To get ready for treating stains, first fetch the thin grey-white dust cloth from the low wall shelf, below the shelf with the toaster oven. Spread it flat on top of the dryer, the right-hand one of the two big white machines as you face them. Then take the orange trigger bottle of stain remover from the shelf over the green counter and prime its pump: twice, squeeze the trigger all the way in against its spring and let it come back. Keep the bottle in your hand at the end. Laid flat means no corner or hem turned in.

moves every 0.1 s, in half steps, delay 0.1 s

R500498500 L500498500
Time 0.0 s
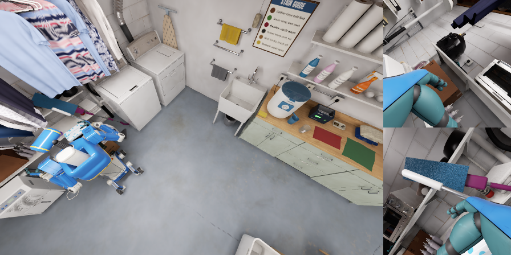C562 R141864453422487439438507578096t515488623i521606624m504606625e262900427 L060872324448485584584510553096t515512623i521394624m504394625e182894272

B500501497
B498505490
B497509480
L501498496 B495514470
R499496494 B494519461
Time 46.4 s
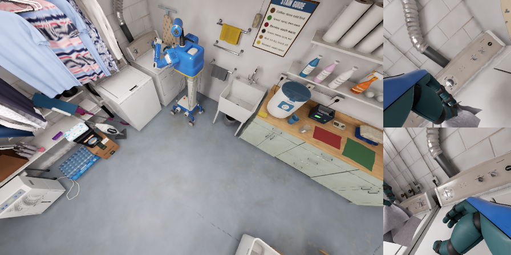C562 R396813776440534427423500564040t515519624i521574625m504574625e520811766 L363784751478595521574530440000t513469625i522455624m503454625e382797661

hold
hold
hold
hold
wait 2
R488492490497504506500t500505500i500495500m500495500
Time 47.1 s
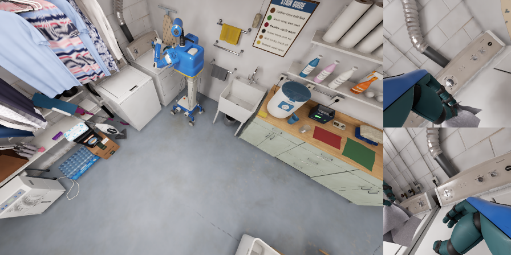C562 R396813776440534427423500564040t515519624i521574625m504574625e520811766 L363784751478595521574530440000t513469625i522455624m503454625e382797661

R471488481492510509500
R448482471485518516500t500505500i500495500m500495500
R433476463483524519500t500504500i500495500m500495500
R424474457480526523500t500503500i500496500
R424472457480526523500t500503500i500497500e431548426
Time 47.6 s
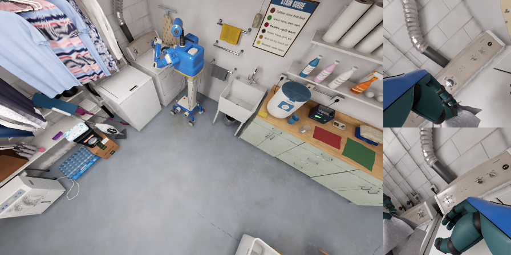C562 R383808770426517434433499574026t515526624i521567625m504567625e512818758 L363784751478595521574530440000t513469625i522455624m503454625e382797661

R430476460480524521500t500506499i500496499m500498499e425546415
R438478461485520518500t500502500i500499500m500499500e427536415
R449486467490512511500t500506499i500496499m500497499e441522440
R460492473t500498500i500502500m500501500
R469496477t500498500i500501500m500501500e469502491
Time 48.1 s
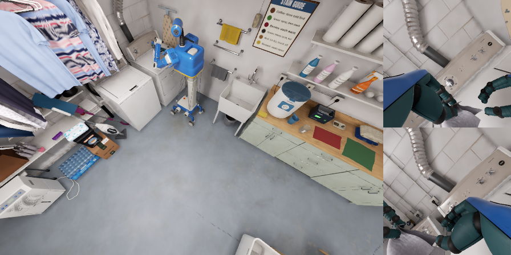C562 R368804762417500444444501583018t515531624i521563625m504564625e497826742 L362784750478595521574530440000t513469625i522455624m503454625e382797661

R473498479t500497501i500502501e477496504
R479498482e483494507
R484498487e487496508
R491496490
hold
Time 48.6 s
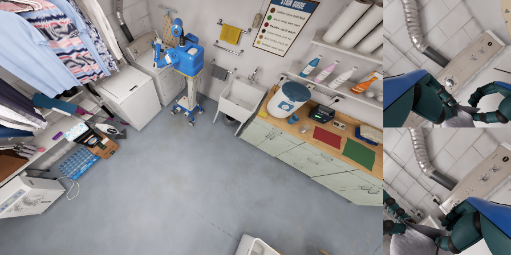C562 R362804759417500444444500583022t515528624i521565626m504565625e493825742 L362784751478595521574530440000t513469625i522455624m503454625e382797661

L502496498
hold
hold
hold
R502498498
hold
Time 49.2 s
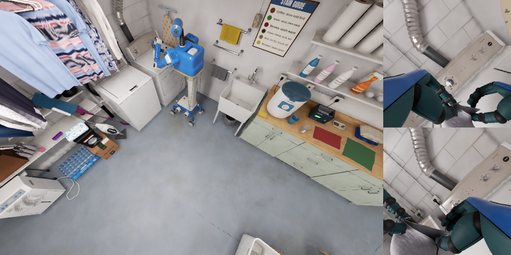C562 R362804759417500444444501583022t515528624i521565626m504565625e493825742 L363784751478595521574530440000t513469625i522455624m503454625e382797661

hold
R502496498
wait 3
R500494500t500504500i500496500m500497501
R500490502t500506500i500494500m500496501
Ri500494500m500495500
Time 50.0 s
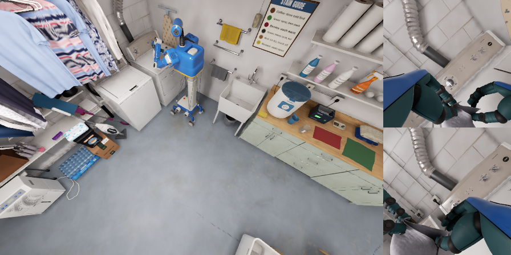C562 R362803759417500444444501583019t515530625i521563626m504564626e493825742 L363784751478595521574530440000t513469625i522455624m503454625e382797661

Rt500505500i500494500m500494500
Rt500505500i500494500m500494500
Rt500505500i500494500m500495500
Rt500505500i500494500m500494500
Rt500505500i500493499m500494500
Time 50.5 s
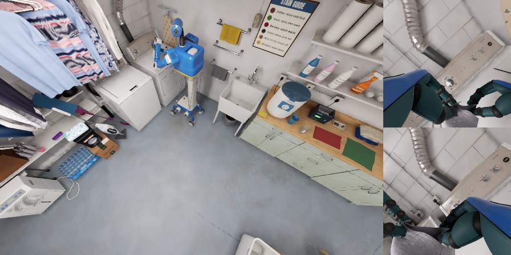C562 R362803759417500444444501583003t515538625i521554626m504556626e493825743 L363784751478595521574530440000t513469625i522455624m503454625e382797661

Rt500505500i500493499m500494500
Rt500506499m500494499
Rt500507499
Rt501507498i499495498m500498499
Rt502514495i499490496m500497498
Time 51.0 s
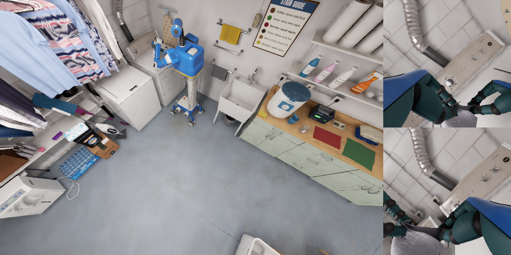C562 R362803759417500444444501583000t515540626i522550626m504548625e493825742 L363784751478595521574530440000t513469625i522455624m503454625e382797661

Rt502521491i498486494m501494497
Rt503524491i498486494m501494497
hold
R502496498t504522491
R504494501503498492500 L500500498505500495500e497500493
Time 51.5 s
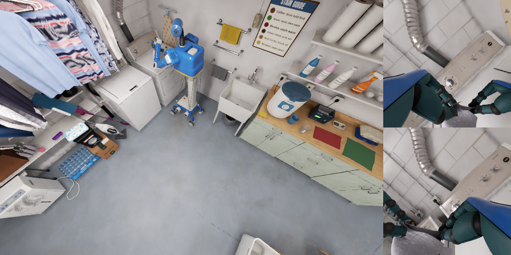C562 R362803759417500444444501583000t513542625i520548625m505547625e493825742 L363784751478595521574530440000t513469625i522455624m503454625e382797661

R510490504507494485500i500486494 L500506498508500489500e494502487
R513486506508490475500 L500510498513500482500e493506479
R517486509510488467500 L500514498516500476500e504516478
R516484511512488463500 L498516500519500473500e513524480
R518484511512486463500 L500518500521500473500
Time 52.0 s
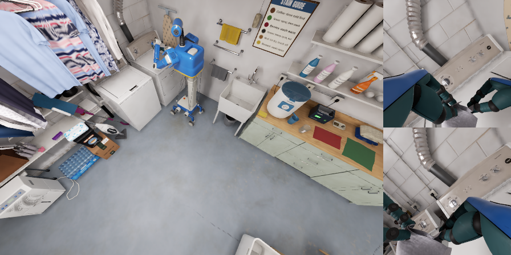C562 R365802761423518439439507579000t512541625i518548625m505547625e491822750 L363787751491595530578525443000t513469625i522455624m503454625e383800656

R518484513512486463500 L500518500521500473500
R516484513512486462500 L500516500520500475500
R514484511512486462500 L500516500518500475500e508518479
R515482509512486463500 L500516500518500475500e499512471
R513482506512486463500 L500514498518500475500e504514474
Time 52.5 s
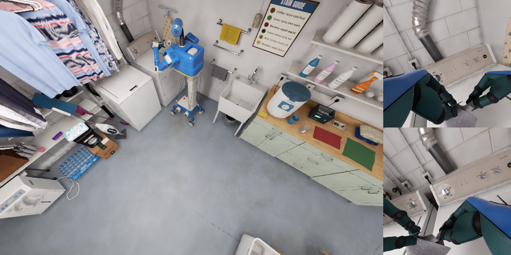C562 R370800764441547435435519573000t512541625i518548625m505547625e487811767 L363791752512588546583516446000t513469625i522455624m503454625e386806651

R509480506512486463500 L502512500518500475500e517520485
R507478505512488463500 L504510501518498475500e522522489
R507476507512488463500 L506508503520496477500e513516484
R507476505514488462500 L508506503519494483500e506512479
R505474505514490462500 L508506503516490487500e513514484
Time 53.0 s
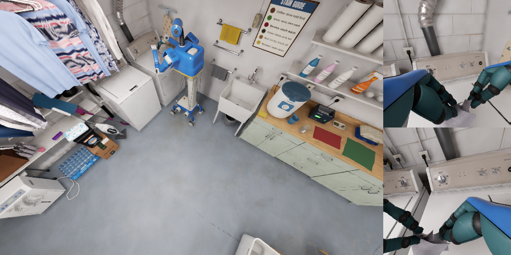C562 R373796767466569436435532569000t512541625i518548625m505547625e476797778 L364794754528575560586507450000t513469625i522455624m503454625e390810647

R502472502516490462500 L510504504516488488500e522518491
R500470502514490464500 L512502504516488488500e518516491
R500470502514490464500 L513500506516488490500e510512488
R498470502514490464500e446412519 L513498506516488490500e512510490
R496468501516490462500e452396520 L513496506518488491500e512510492
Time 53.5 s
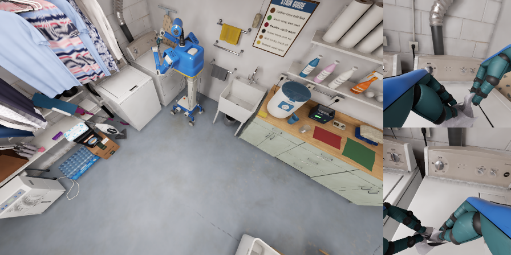C562 R374790768496583444441544568000t512541625i518548625m505547625e462779783 L367795756529563572591505459000t513469625i522455624m503454625e394814644

R497468504516490462500e453390516 L513496506518488489500e512510492
R498468502514490462500e451394502 L513498506516488488500e515510494
R498470502514490466500e453402492 L513498506516488488500e515508496
R498474502513492472500e462420488 L511496506513490492500e509506497
R500482500510496479500e472442487 L510498504509494493500e503502496
